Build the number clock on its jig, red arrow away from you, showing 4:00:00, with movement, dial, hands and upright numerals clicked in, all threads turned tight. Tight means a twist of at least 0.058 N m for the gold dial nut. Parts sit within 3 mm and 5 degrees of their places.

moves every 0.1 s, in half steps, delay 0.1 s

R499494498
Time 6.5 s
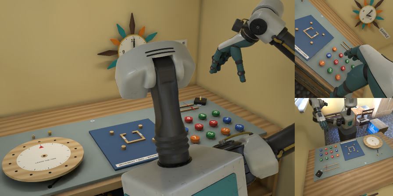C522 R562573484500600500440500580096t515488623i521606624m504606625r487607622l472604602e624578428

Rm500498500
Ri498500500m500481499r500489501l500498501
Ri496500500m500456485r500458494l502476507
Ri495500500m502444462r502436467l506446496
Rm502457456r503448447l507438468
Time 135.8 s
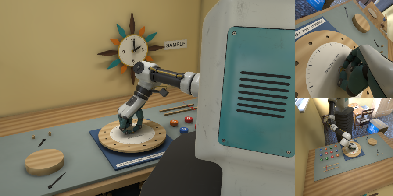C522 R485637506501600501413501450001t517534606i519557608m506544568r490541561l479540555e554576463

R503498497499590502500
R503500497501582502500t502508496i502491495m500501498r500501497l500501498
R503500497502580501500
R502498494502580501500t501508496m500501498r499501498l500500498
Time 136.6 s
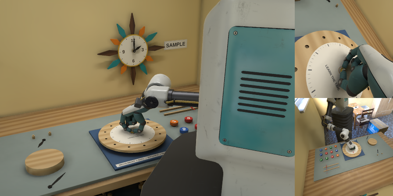C522 R486637506500600500420500559001t517535606i520557608m506545563r490543556l478541551e576582453

R502498494502612501500
R502498494502614499500
R500498494501616498500
R500498492501618498500
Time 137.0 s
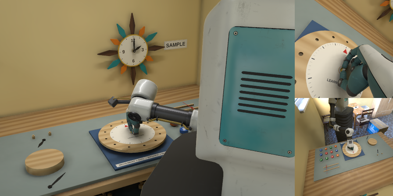C522 R486637506500600500482500598001t517535606i520557608m506545563r489543556l478541551e563595440

R500498494501616498500
R498498493502616499500
R498498493501616498500
R496498493501616498500
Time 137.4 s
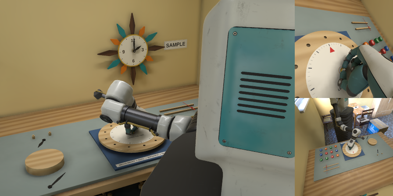C522 R487637505500600500557500582001t517535606i520557608m506545563r489543556l478541551e539597434

R496498493501616498500
R495498495501612498500
R495496495500596500500
R497496495500574500500t502508497i500490494m500500499r500501499
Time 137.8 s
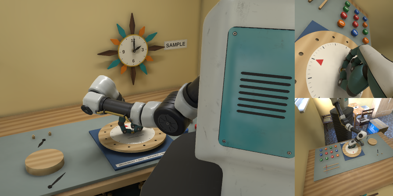C522 R486637505500600501598500520001t517535606i520557608m506545563r489543556l478541551e518587440

R499496496500542500500
R499496496
hold
hold
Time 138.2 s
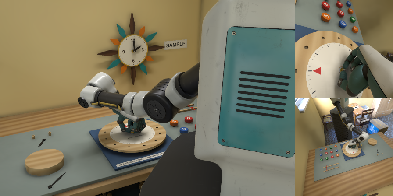C522 R486637505500600501600500495001t517534606i518557608m506545562r490543556l478541551e512579444

R499496496500490500500t501506498i501493496
R499498498500476500500t500502499i500498499
R501498498500442500500t500498500i500501500
R502498499500410500500t499496501i499503500
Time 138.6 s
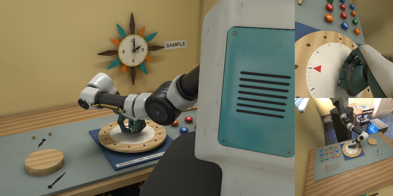C522 R486637505500600501600500505001t518535607i518557609m506545562r490543556l478541551e513581443

R502498499498390499500t500495501i500504500
R504498501501386498500t500498500
R503498503501384498500i500502500
R504498501500386500500
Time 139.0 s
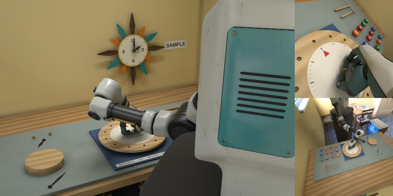C522 R486637505500600500571500570007t518531607i518561608m506545562r490543556l478541551e528593436

R502496501500386500500i499501500m500500501r500500501
R501496502500386500500m500499504r500499502l501498502
R499496502500386500500m500499506r500497503l501497503
R498496501499388502500m500500506r500497504l501499505
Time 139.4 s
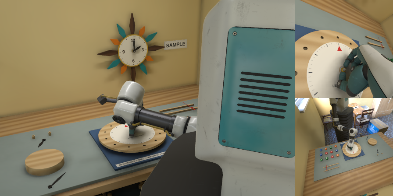C522 R486637506501600500501500600007t518531607i518562608m506544565r490543557l478540552e550598435

R496496499499386502500m500500506r500498504l500500504
R496496499499388502500r500498503
R496496499498396501500m500499503r500500502l500500502
R496496499498406501500m500500502r500500502
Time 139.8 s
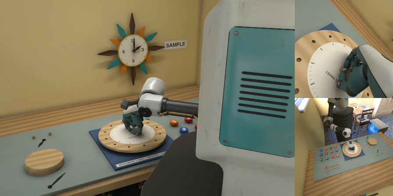C522 R486637506501600501431500573007t518531607i518562608m506544571r490539562l478539556e571590446

R496496499498412501500m500500502l501500502
R498496499500418500500r500500502
R498496501498420499500r500500502l500500502
R498496499498422499500m500500501l500500501
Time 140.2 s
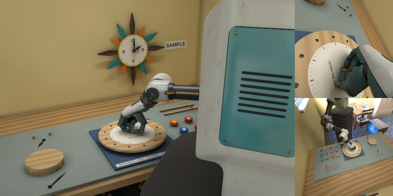C522 R485637506501600501402501522007t518531607i518562608m506543573r490540564l479539558e576578457

R496496499498418499500r500501502
R497496497499416502500
R497496495499410502500
R497496495500402500500
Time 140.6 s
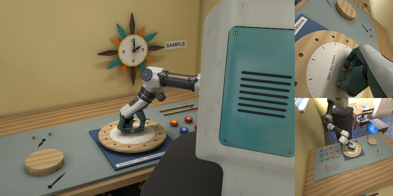C522 R485637506500600501405501468007t518531607i518562608m506543574r490540566l478539559e566576462

R497496495498404499500
R498496493498416499500
R500496492500444500500
R502496494501472498500
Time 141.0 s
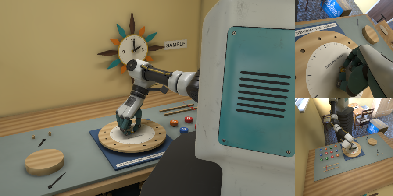C522 R484637505499600500440499420007t518531607i518562608m506543574r490540566l478539559e543575463

hold
hold
R503496497
Rt500505500i501494500
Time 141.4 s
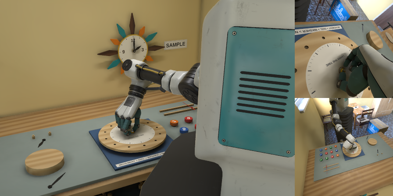C522 R485637505500600500446500416007t518531606i518562608m506543574r490540566l478539559e537574463

hold
hold
Rt500498500i501494500
Ri501494499
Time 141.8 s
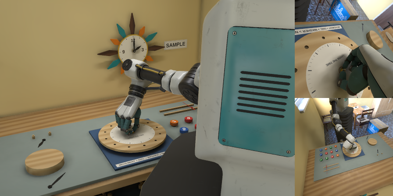C522 R485637506500600500446500416001t518534607i519557608m506543574r490540566l478539559e537574463

Rt500503497i500496497r500500499
R502498499502504501500i500498497m500500499r500500498l501500499
R502500499502518501500t500507498i500497498m500500498
R502502499500538500500t500506498i501495498m500500497r500500498l500500498
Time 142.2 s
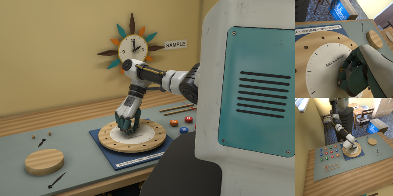C522 R484637505500600501444501417001t518534606i519556608m506544574r490540565l479539559e538574463

R502504499500568500500i501494497r500500498
R504504501502592501500i501493497m500500498
R504504499502600501500
R504504499500596500500t501506497m500500499r500501499l501500499
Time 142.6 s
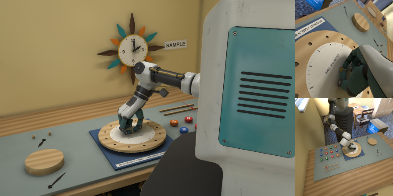C522 R485637506501600501412501452001t517534606i518557608m507544571r490540563l478539557e554576463

R502504499500590500500t502507497i502491496m500500499
R503504497499586502500
R503504497501582502500t503508496i502490495m500500499r500500499l500501499
R503504497499576502500
